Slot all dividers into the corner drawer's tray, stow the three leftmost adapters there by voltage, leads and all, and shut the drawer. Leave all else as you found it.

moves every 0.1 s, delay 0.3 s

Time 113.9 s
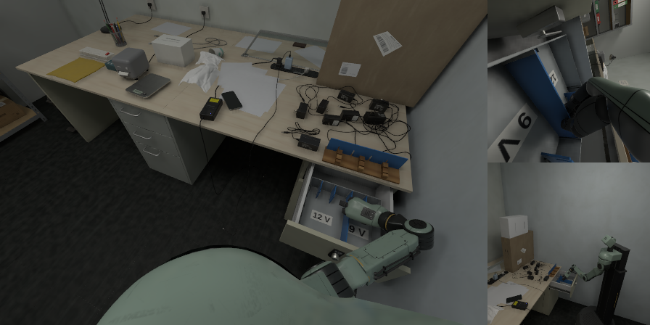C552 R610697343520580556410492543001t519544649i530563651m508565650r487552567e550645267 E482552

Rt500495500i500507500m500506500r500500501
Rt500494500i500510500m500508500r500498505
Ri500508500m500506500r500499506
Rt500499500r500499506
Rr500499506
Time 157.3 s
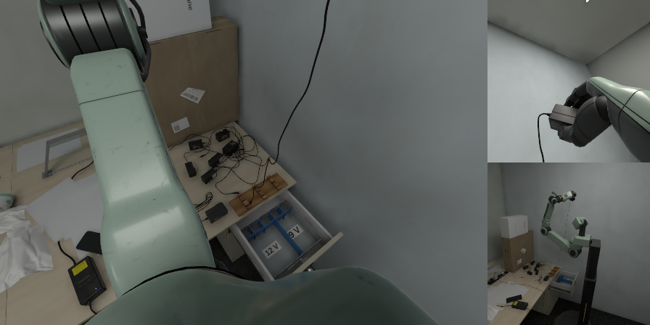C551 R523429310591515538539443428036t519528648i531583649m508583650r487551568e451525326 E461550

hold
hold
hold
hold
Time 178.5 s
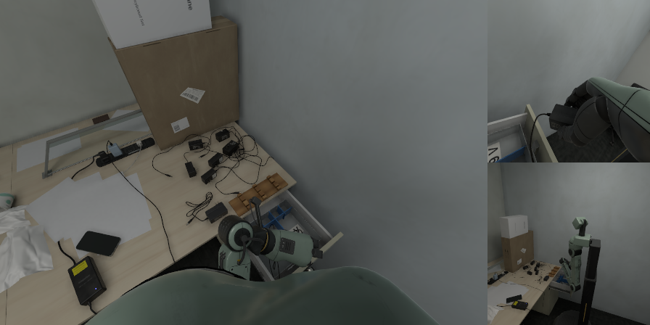C551 R543662300535592517591472468036t519528648i530583649m508583650r487551568e489664221 E461550

R484528494502502517500
R481528499504505516500
R481530509505508513500
R481531519505511509500
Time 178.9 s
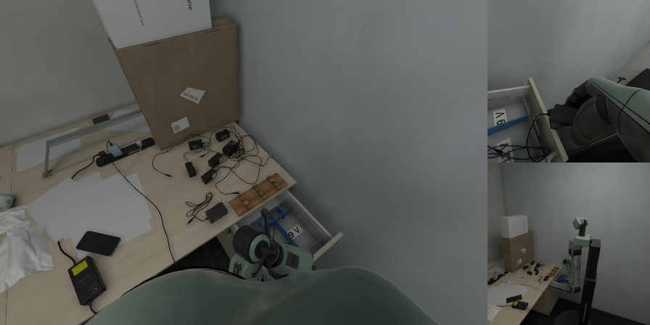C551 R538679293505599515595500469036t519528648i530583649m508583650r487551568e484662216 E461550

R479531527506514503500
R478530531506515499500
R482532531508514496500
R487534528510512493500
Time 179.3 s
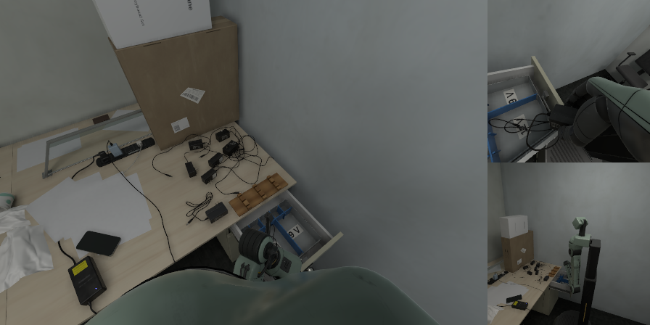C551 R529692297488597523588521458036t519528648i530583649m508583650r487551568e484662216 E461550

R495534524512509491500
R503534521512506491500
R509533521508503494500
R512532522
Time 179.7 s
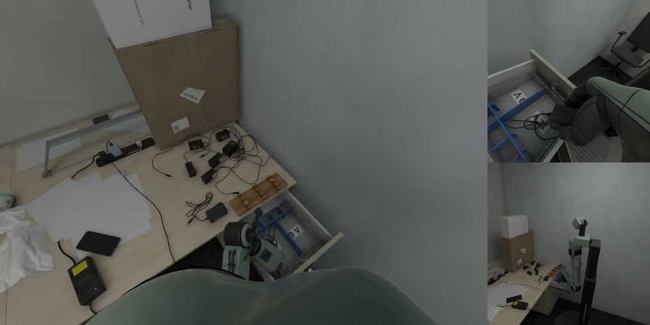C551 R521707311501593536579521442036t519528648i530583649m508583650r487551568e490664220 E461550

R513532521
R513533519
R511532516
R510529514
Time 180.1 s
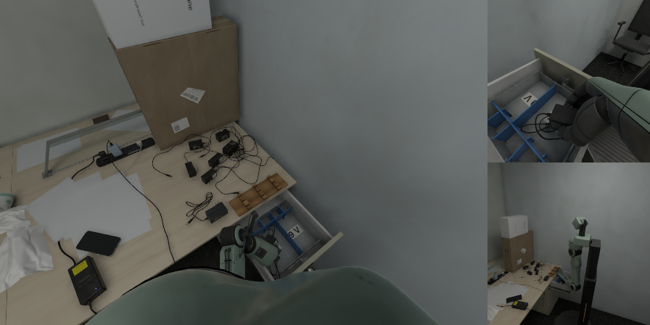C551 R525723321512588546577520440036t519528648i530583649m508583650r487551568e491664225 E461550

R510525513
R509522512
R508517510
R507512506
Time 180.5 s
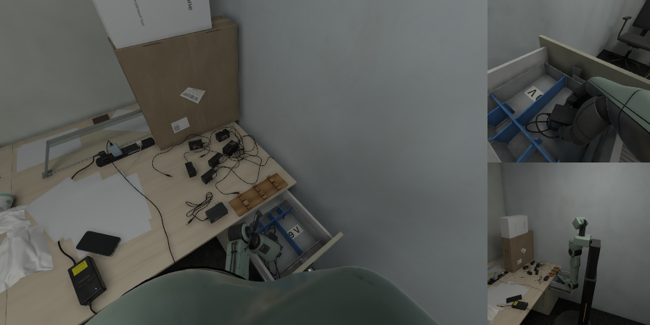C551 R529737328512588546577521440036t519528648i530583649m508583650r487551568e490665234 E461550

R504506503
hold
hold
hold
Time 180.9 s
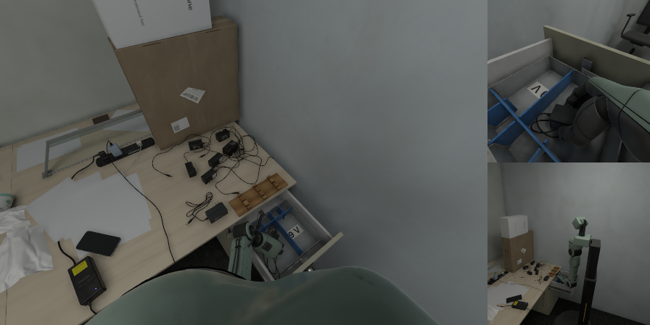C551 R533746333512588546577521440036t519528648i530583649m508583650r487551568e491665240 E461550

R500500500t502526493i499487497m500486495
Rt501511498i500495499m500494498
Rt500499500i500501500m499500500
Rm499501500
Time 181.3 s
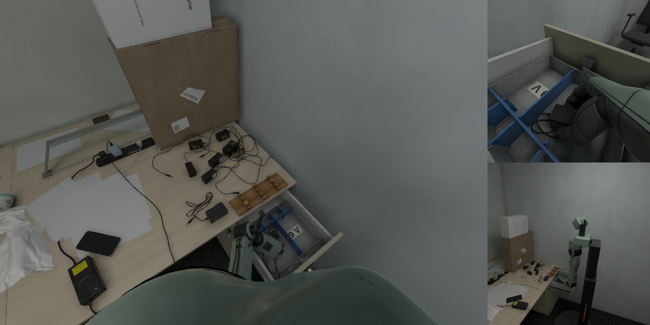C551 R533746333512588546578521440036t519528648i530583649m508583650r487551568e491665241 E461550

Rm500501500
Rt500500499i500501500
Rt500499500i500502500m500502500
Rt500495500i500507500m500507500r500499502
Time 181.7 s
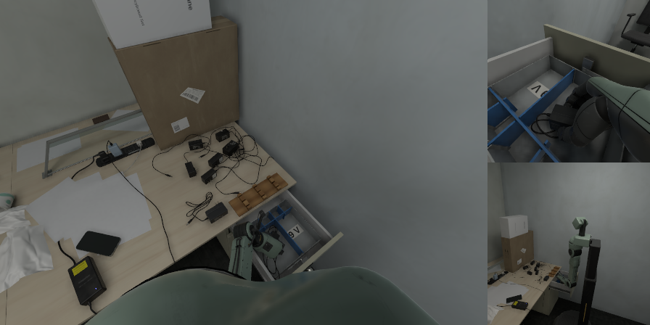C551 R533746333512588546578521440039t519526649i531584650m508584651r487551568e491665241 E461550

Rt501494500i500506500m500507499r500498506
Rt501497500i500503500m500504499r500497508
Rm500500499r500498508
R500494500r500499506
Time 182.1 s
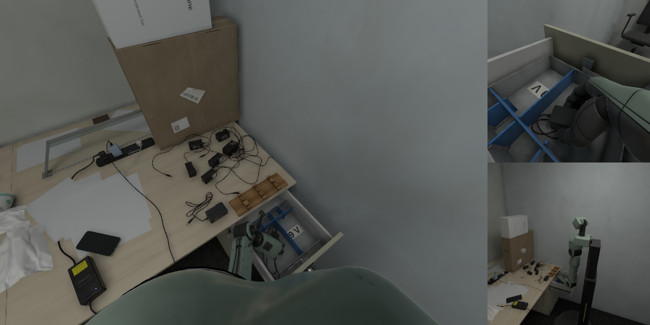C551 R533746333512588546578521440042t519525648i531586650m508587651r487551568e491665241 E461550

R500487500m500499500
R500480500t500501500
R500474500
R500467500r500500501
